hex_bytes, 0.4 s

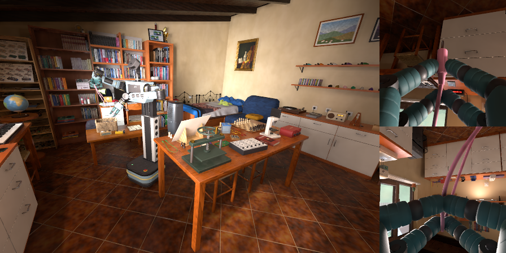R -819 154 1419, 23 50 -84, 96 0 26, 0, tips 19 -4 110, 19 6 109, -19 7 129, -19 -7 129. L -708 402 1444, -64 76 -9, 26 11 -96, 5, tips 19 9 131, 19 -11 131, -19 -5 130, -19 5 130. Base. Camera 1457, 1 33 95, 100 -4 0

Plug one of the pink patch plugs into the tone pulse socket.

7FD81A7E8800800800FFF80080080080080080080080080080080080080A7EF7EB800800800FFF8008008008008008008008008008008008008A57F47D4
